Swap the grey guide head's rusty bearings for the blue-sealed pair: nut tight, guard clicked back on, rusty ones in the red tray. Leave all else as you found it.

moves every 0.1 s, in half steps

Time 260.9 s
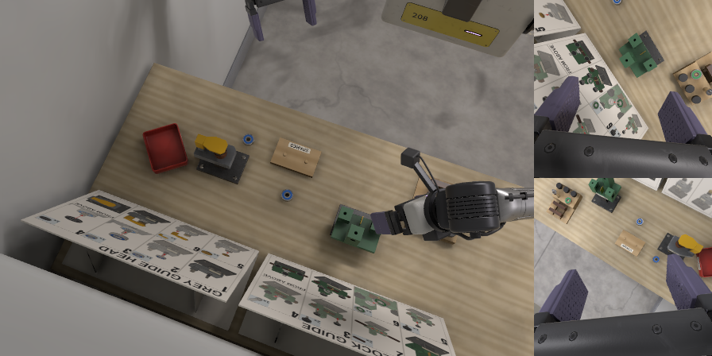C572 R510720395521576438406500467094e459738470 L561740310460590517587530540094e652730323

hold
R500496500e500496500 L500496500
R500484500e500484500 L500484500e500484500
R500470500e500470500 L500470500e500470500
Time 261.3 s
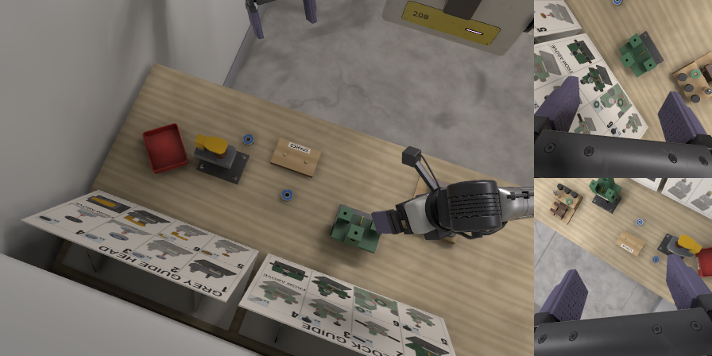C572 R510717395521576438405500467094e459737470 L561737310460590517587530540094e652729323

R500456500e499464492 L500456500e498460500
R500446500e497460484 L500448500e498452500
R500450498e499454490 L500448500e498450500
R500456498e500454500 L500454500e500454500
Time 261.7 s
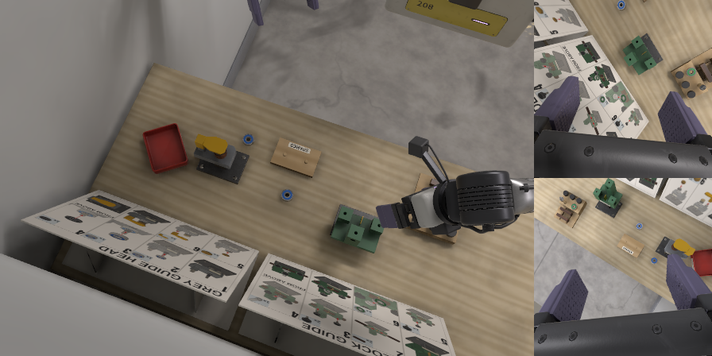C572 R510707395521576438405500467094e459728468 L561726310460590517587530540094e651719323

R500454500e500454498 L500454500e500454500
R500454500e500454500 L500456500e500454500
R500456500e500456500 L498456500e500456500
R500456500e500456502 L500458500e500458500
